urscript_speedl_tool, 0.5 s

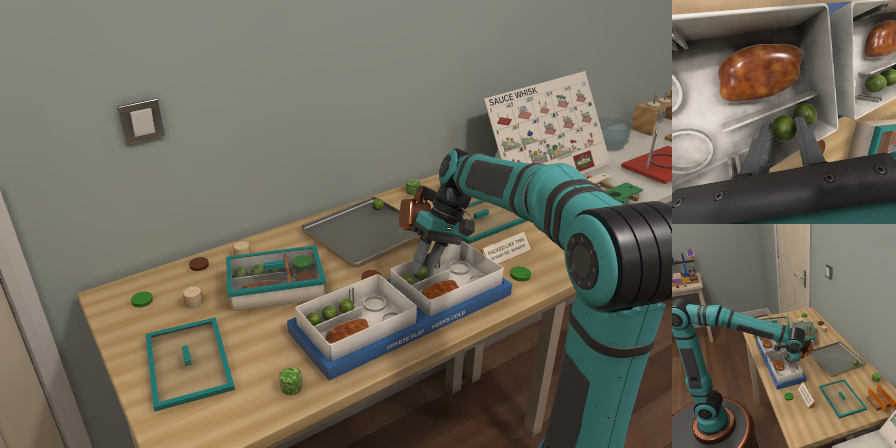R 156 757 1081, -38 89 -24, -76 -45 -46, 29. Base. Camera 812, -2 51 86, 100 4 0

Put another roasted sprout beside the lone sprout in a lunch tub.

speedl(in_tool([0.000, -0.004, 0.007, 0.00, 0.00, 0.00]), a=5)
rq_move(189)
set_base([0.000, 0.000, 0.000])
